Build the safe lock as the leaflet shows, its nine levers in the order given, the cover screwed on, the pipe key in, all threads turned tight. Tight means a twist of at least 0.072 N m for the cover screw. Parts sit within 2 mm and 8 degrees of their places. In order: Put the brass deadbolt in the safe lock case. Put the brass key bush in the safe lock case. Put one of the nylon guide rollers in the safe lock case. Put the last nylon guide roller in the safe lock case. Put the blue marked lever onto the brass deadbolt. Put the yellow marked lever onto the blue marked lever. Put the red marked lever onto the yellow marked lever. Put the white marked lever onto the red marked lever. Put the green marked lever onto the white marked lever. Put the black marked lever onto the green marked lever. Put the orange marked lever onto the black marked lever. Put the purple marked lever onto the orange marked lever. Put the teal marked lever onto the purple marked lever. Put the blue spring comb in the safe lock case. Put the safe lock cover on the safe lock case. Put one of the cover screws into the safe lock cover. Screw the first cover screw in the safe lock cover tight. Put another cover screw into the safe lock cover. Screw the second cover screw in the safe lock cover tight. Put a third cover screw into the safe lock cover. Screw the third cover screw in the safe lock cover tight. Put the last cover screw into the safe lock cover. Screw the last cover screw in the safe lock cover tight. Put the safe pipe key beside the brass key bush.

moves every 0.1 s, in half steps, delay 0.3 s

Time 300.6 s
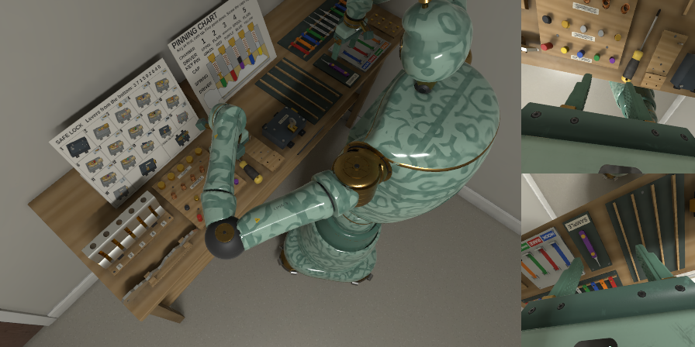C563 R584726489500600500425500434083e654661502 L486727372500600500565500576051e488676300

hold
hold
hold
hold
hold
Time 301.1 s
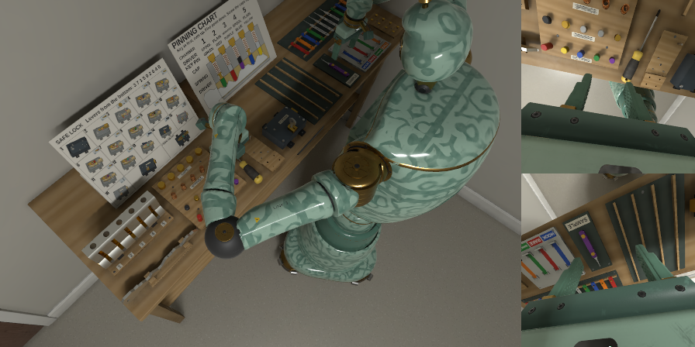C563 R584726489500600500425500434083e654661502 L486727372500600500565500576051e488676300

hold
hold
hold
hold
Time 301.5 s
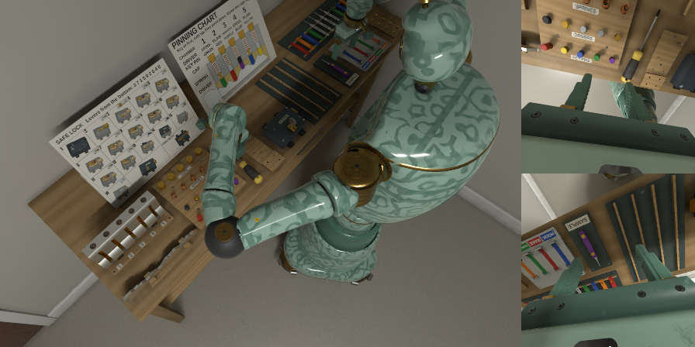C563 R584726489500600500425500434083e654661502 L486727372500600500565500576051e488676300

hold
hold
hold
hold
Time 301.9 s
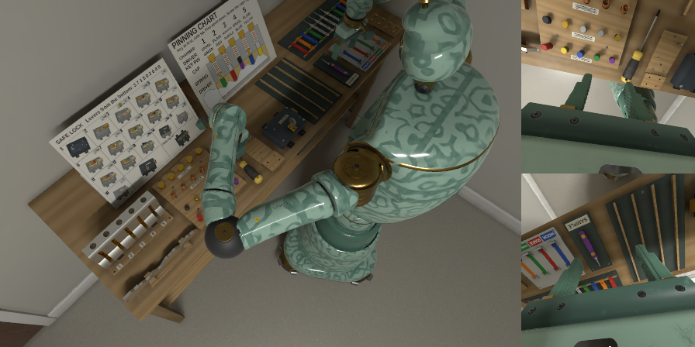C563 R584726489500600500425500434083e654661502 L486727372500600500565500576051e488676300

done
